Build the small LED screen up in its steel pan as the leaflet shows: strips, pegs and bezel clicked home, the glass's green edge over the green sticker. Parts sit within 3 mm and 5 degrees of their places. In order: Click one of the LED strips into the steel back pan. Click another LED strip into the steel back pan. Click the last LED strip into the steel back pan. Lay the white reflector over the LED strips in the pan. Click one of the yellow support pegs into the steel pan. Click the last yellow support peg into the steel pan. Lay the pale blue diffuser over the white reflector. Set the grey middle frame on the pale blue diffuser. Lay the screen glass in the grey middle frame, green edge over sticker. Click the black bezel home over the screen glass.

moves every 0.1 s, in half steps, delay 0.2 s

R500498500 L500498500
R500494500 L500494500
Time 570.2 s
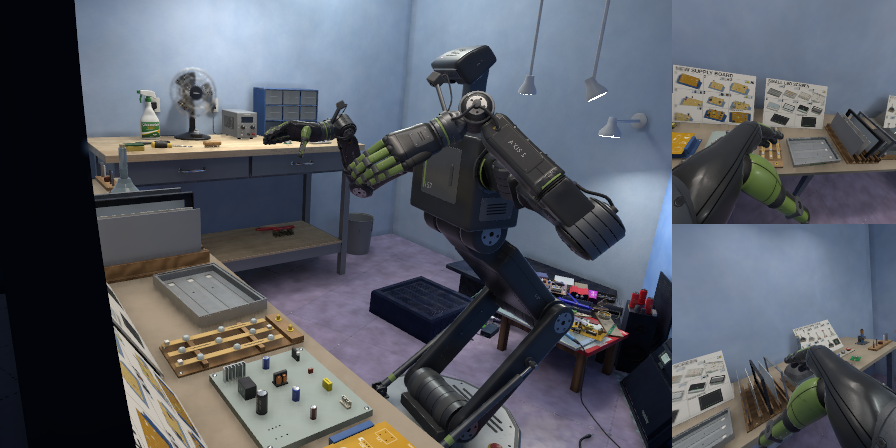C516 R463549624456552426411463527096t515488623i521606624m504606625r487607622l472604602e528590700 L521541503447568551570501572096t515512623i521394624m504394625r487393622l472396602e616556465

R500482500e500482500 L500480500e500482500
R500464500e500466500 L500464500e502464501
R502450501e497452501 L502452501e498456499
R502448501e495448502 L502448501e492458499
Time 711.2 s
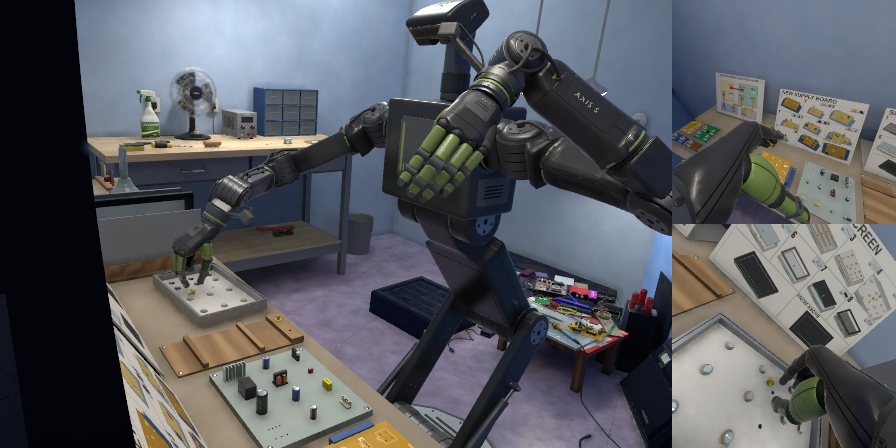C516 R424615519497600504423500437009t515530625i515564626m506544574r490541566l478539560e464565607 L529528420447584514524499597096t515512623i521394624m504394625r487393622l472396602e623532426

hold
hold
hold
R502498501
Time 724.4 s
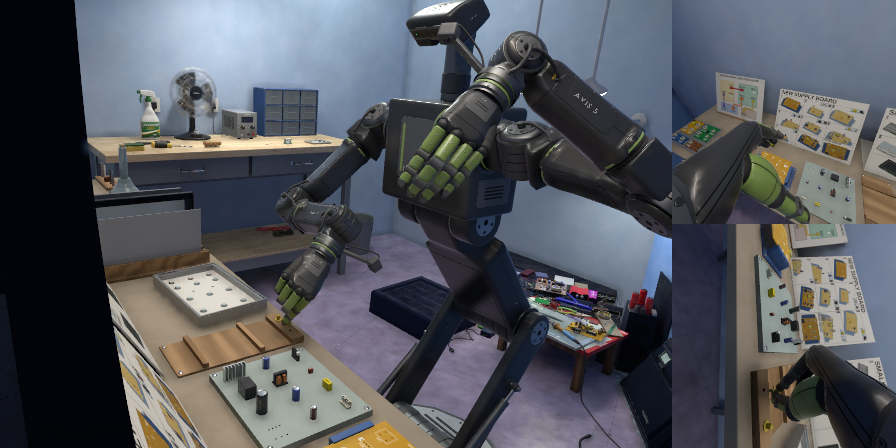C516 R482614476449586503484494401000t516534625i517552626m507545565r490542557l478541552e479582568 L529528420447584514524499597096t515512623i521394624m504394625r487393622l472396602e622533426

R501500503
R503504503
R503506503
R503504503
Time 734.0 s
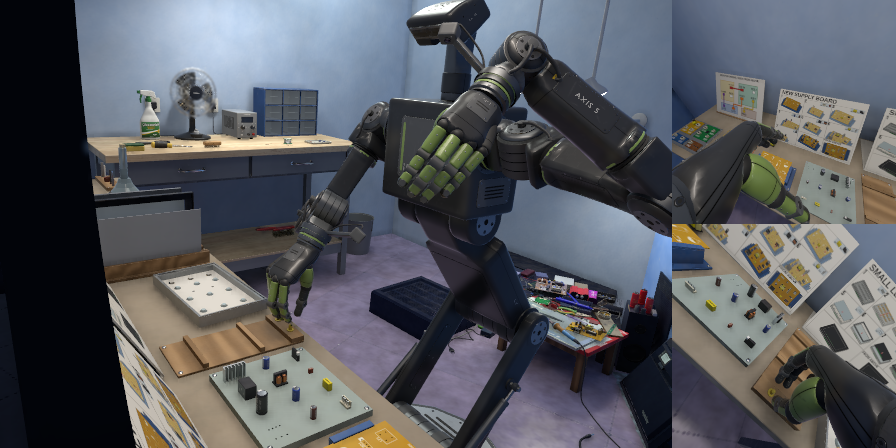C516 R484613478499600500429500429016t515531624i523562625m506563625r490540566l478540560e491591567 L530528420447584514524499597096t515512623i521394624m504394625r487393622l472396602e622532426

R501512503
R501510503
hold
hold
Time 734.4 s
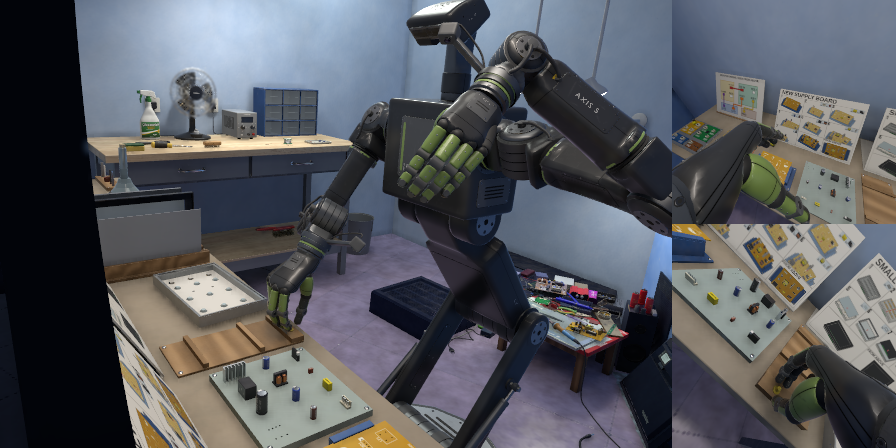C516 R484617478499600500429500429017t515531624i523563625m506563625r490540566l479539559e493593568 L530528420447584514524499597096t515512623i521394624m504394625r487393622l472396602e622532426

R499498502
hold
Rt500503500i500497500m500496500
R501498503t500505500i500496500m500495500
Ri500496500m500495500
Rt500504500i500495500m500495500
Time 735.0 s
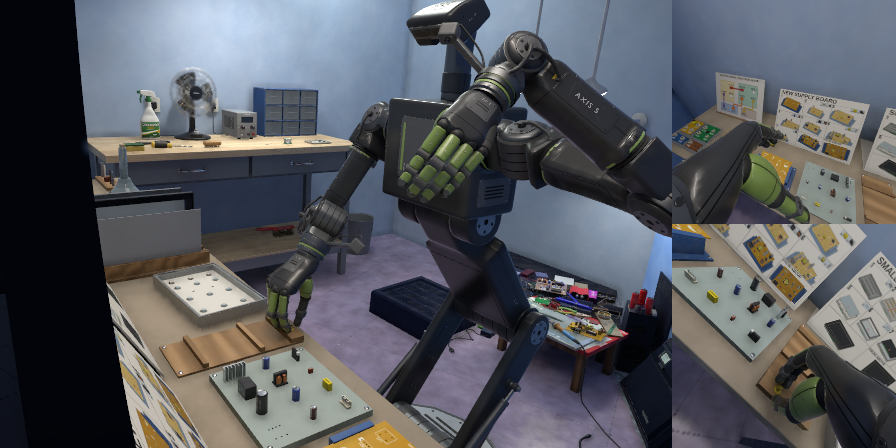C516 R484617478499600500429500429013t515533624i523561625m506561625r490540566l479539559e493593569 L529528420447584514524499597096t515512623i521394624m504394625r487393622l472396602e622532426

Rt500504500i500495500m500495500
Rt500504500i500495500m500495500
Rt500504500i500500499m500500499
Rt500505500i500501500
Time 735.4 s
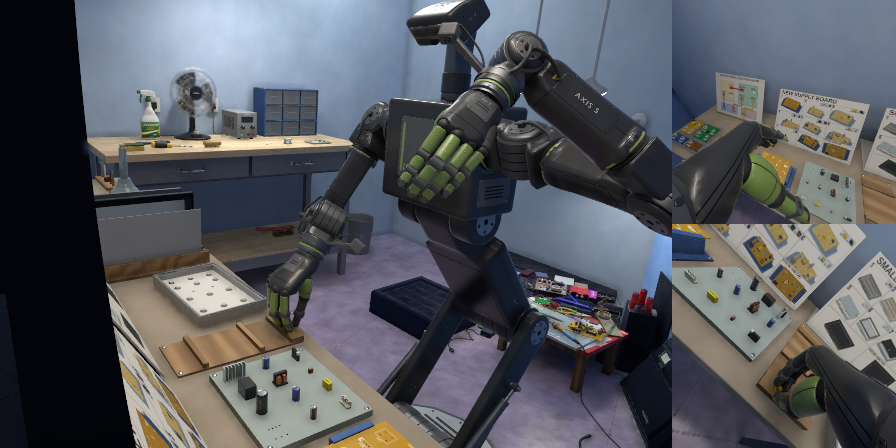C516 R484617478499600500429500429003t515538624i524556626m507556626r490540566l479539559e493593569 L529528420447584514524499597096t515512623i521394624m504394625r487393622l472396602e622532426

Rt500503498i499497499m500496498r500500499
Ri499495499r500500497l500500498
Rt500502499i499494499
Rr500500497l500500497
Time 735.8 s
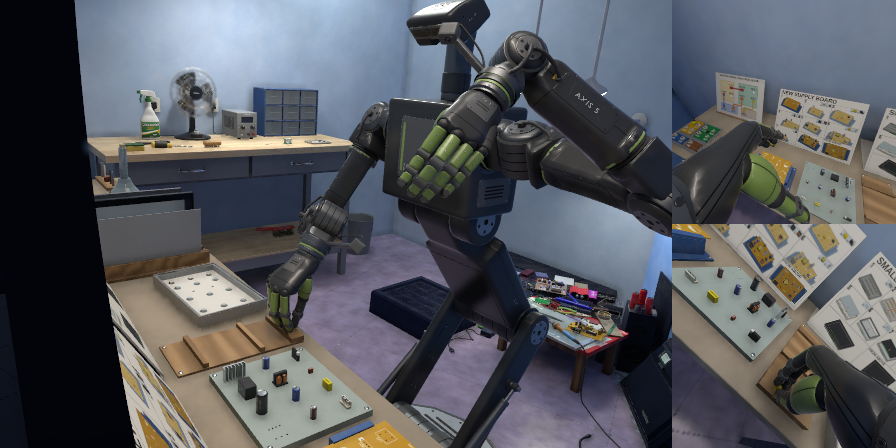C516 R484617478499600500429500429001t515541624i524557626m507556625r490540566l479539559e493593569 L530528420447584514524499597096t515512623i521394624m504394625r487393622l472396602e622532426

Rr500500497
Rr500501498l500501498
hold
hold
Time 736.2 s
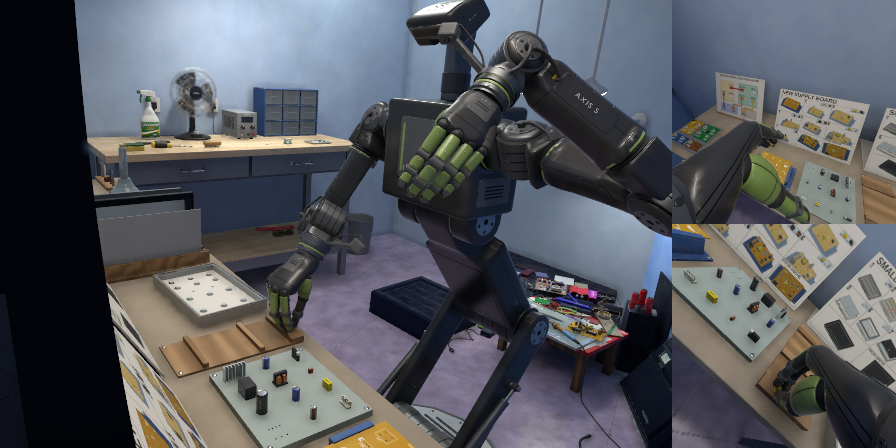C516 R484617478499600500429500429000t515540624i524555626m507555626r490540562l479539556e493593569 L529528420447584514524499597096t515512623i521394624m504394625r487393622l472396602e622532426

R503492503
R503484503
R501472503
R496462505
R475464520t501505499m499498500r500501499
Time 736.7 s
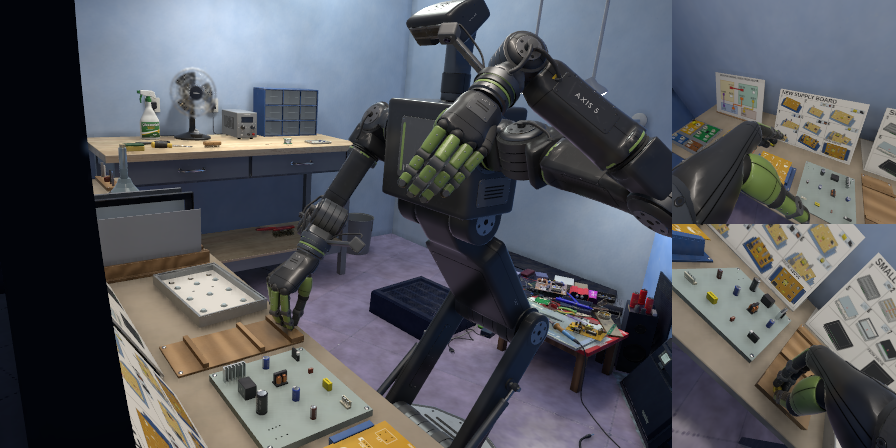C516 R484616478499600500429500429001t515539625i524555626m507555626r490541561l479540555e493593568 L529528420447584514524499597096t515512623i521394624m504394625r487393622l472396602e622532426

R450476538
R429486553501502498500
R417490561e460486557
R413494564500500500500
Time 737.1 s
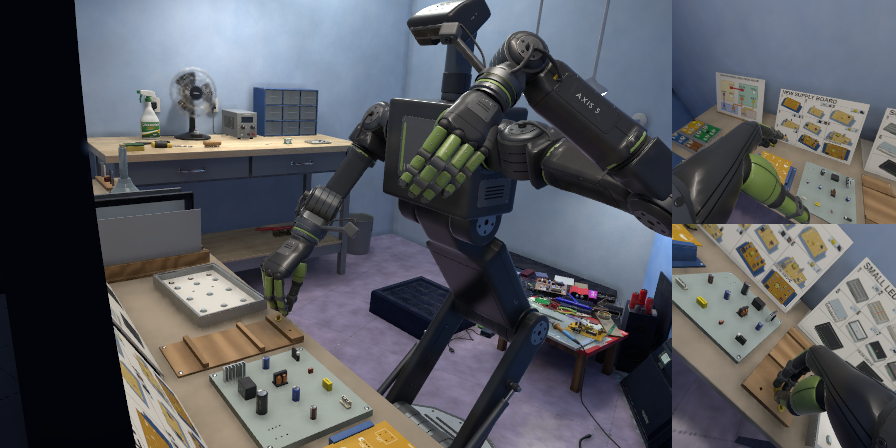C516 R481610481499600500429500429000t514540625i524555626m506552625r490541561l479540555e489591570 L530528420447584514524499597096t515512623i521394624m504394625r487393622l472396602e622532426

R413498566
R415502565
R415504565
R413508564t503504498i499496498
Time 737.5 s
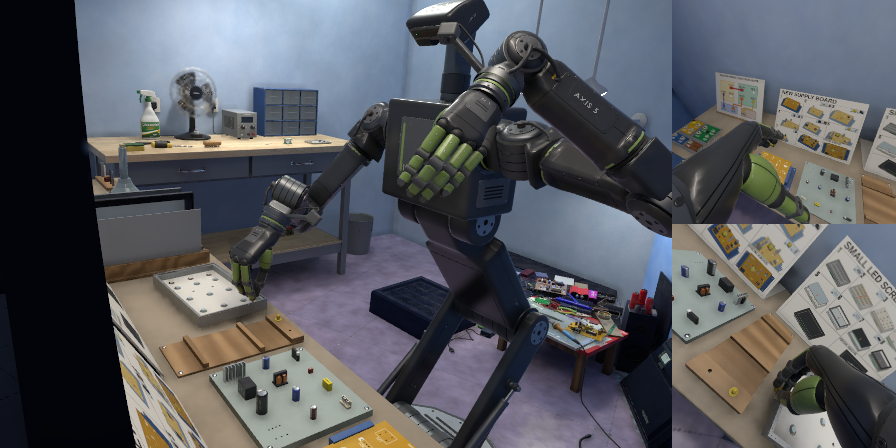C516 R460609495500600501429500430000t514541625i524555626m506551625r490542561l479540555e481588584 L529528420447584514524499597096t515512623i521394624m504394625r487393622l472396602e622533426

R413510564
R413510564
R417508561
R431508554
